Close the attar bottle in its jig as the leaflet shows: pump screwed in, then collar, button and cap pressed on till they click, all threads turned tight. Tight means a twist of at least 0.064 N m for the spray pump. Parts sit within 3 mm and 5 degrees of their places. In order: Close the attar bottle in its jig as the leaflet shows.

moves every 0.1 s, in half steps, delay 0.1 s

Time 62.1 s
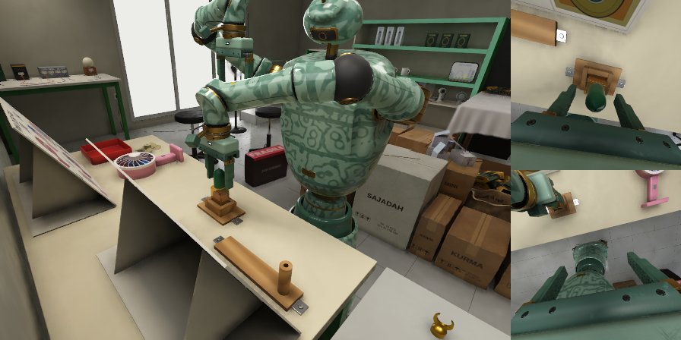C527 R486535456500600500431500572110e456498518 L479590407500600500431500572070e546519386

L511414510
L521426520
L533438531
L540448539500500500500
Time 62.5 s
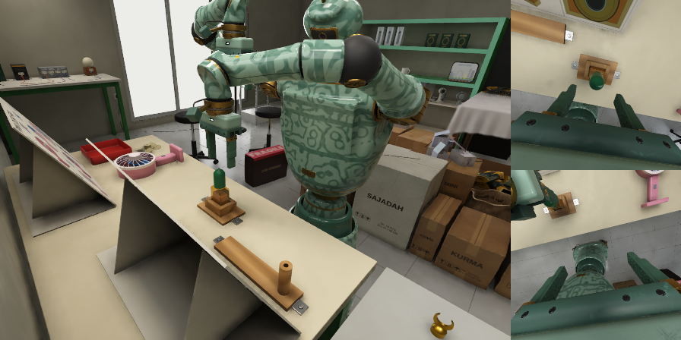C527 R486535456500600500431500572110e456498518 L480576408500600500431500572070e550510388

L540462539
L534472533
L521486520
hold
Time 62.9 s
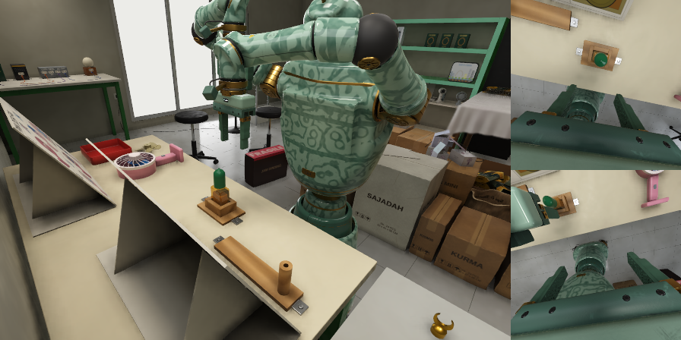C527 R486535456500600500431500572110e456498519 L489565416500600500431500572070e555502388

hold
hold
hold
hold
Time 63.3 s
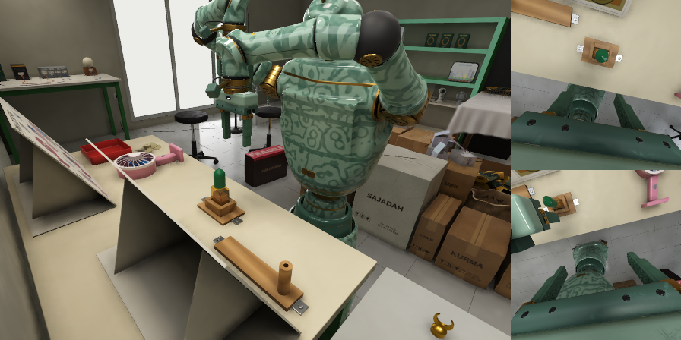C527 R486535456500600500431500572110e456498518 L490565417500600500431500572070e555501388

hold
hold
hold
hold
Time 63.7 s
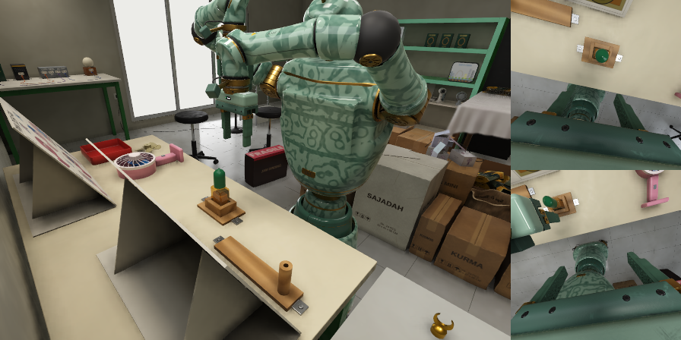C527 R486535456500600500431500572110e456498518 L490565417500600500431500572070e555501388

hold
hold
hold
hold
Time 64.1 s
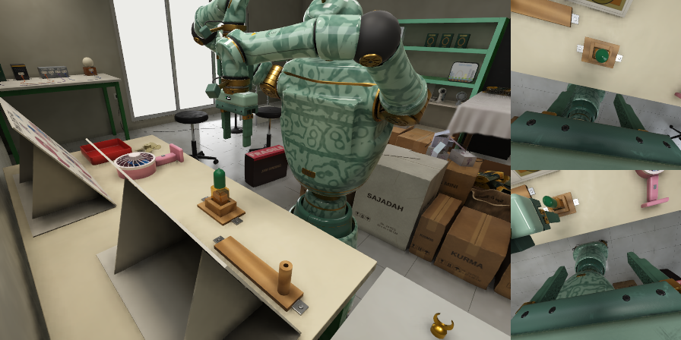C527 R486535456500600500431500572110e456498518 L490565417500600500431500572070e555501388

done
